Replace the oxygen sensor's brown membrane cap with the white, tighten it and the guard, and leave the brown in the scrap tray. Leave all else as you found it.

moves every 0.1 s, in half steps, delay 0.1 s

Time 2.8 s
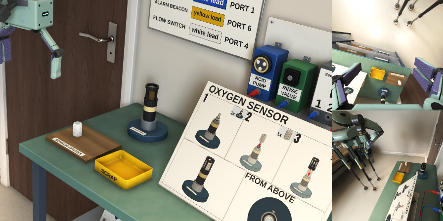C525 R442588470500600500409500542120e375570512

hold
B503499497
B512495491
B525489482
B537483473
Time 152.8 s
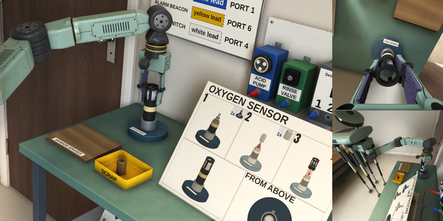C525 R506644583500600500411500546041e421601556

hold
hold
R500500500500500500500
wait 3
R500500500500500500516
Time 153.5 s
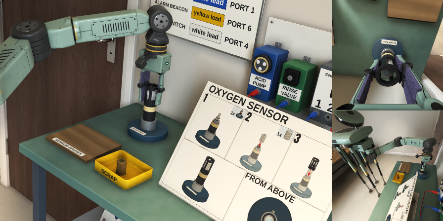C525 R506644583500600500417500556040e421601556

hold
hold
R500500500
hold
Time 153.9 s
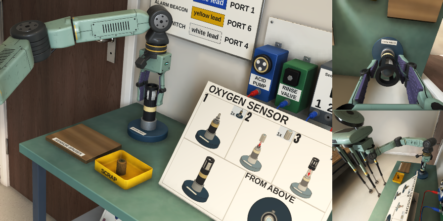C525 R506644583500600500417500556055e421601556

hold
R500500500500500500509
R500482500500502500500
R500454500500504500524
R500424500
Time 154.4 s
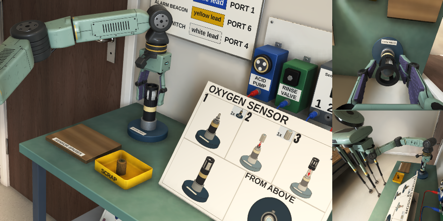C525 R506642583500600500418500557061e421600556

R499404498
R499408498
R500428500
R501460502
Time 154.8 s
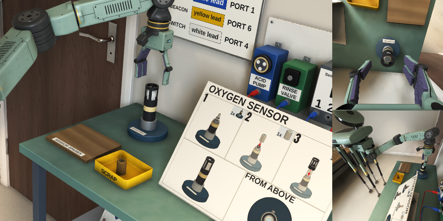C525 R505624583500600500418500558080e425591553

R502482499
hold
hold
hold
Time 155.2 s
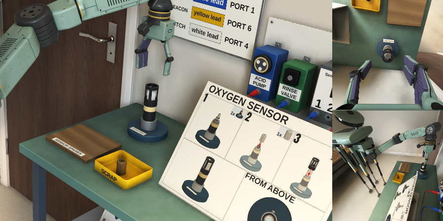C525 R505619582500600500418500558080e426588552

hold
hold
hold
hold
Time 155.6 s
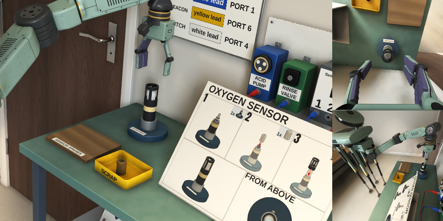C525 R505619582500600500418500558080e426589552

hold
hold
hold
hold
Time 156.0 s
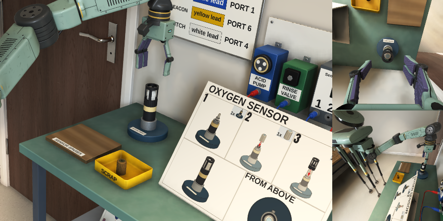C525 R505619583500600500418500558080e426589552

done
